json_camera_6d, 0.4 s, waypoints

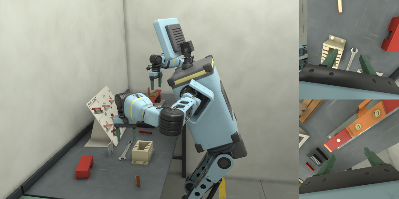R 50 -94 2069, 3 96 29, 56 -26 79, 89. L -115 198 1372, 3 95 31, -99 -1 12, 67. Base. Camera 724, -4 -96 -29
{"right": {"position": [0.050, -0.094, 2.069], "rotation": [-0.831, -0.139, 0.538, 0.555, -0.259, 0.790], "gripper": 0.089}, "left": {"position": [-0.115, 0.198, 1.372], "rotation": [-0.114, 0.316, -0.942, -0.993, -0.008, 0.118], "gripper": 0.067}, "base": [0.000, 0.000, 0.000]}

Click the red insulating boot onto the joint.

{"right": {"position": [0.050, -0.094, 2.070], "rotation": [-0.831, -0.139, 0.538, 0.555, -0.260, 0.790], "gripper": 0.090}, "left": {"position": [-0.229, 0.227, 1.295], "rotation": [-0.021, 0.300, -0.954, -0.999, 0.024, 0.029], "gripper": 0.080}, "base": [0.000, 0.000, 0.000]}
